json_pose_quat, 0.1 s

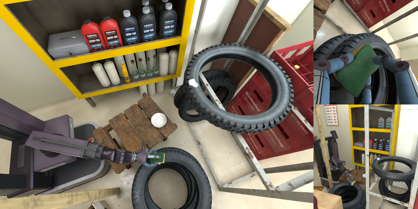R 684 -315 497, 83 -26 -49, -5 -92 40, 46, tips 0 -36 147, 22 12 147, -25 18 148. Camera 650 -465 1553, 14 44 -89, 94 -34 -2
{"arm": {"position": [0.684, -0.315, 0.497], "rotation": [0.190, 0.861, 0.075, 0.466], "gripper": 0.046, "thumb": [0.000, -0.036, 0.147], "index": [0.022, 0.012, 0.147], "middle": [-0.025, 0.018, 0.148]}}

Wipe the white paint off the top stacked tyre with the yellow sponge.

{"arm": {"position": [0.683, -0.316, 0.482], "rotation": [0.169, 0.878, 0.071, 0.443], "gripper": 0.030, "thumb": [0.000, -0.032, 0.146], "middle": [-0.022, 0.012, 0.146]}}
